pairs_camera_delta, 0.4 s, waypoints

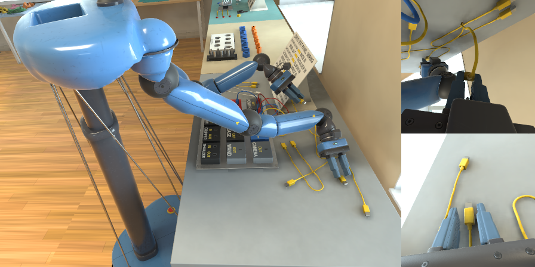R 515 145 1029, 20 93 -30, -98 18 -9, 30. L 418 -150 1202, 70 71 -7, 71 -67 22, 15. Base. Camera 807, -9 -80 -60

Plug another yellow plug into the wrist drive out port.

R: position x=+1 y=+10 z=+2 rotation rx=+0.1 ry=-0.1 rz=-0.2 grip=-30 | L: position x=+0 y=+0 z=+0 grip=-15 | base forward=+0 left=+0 turn_left=+0.0
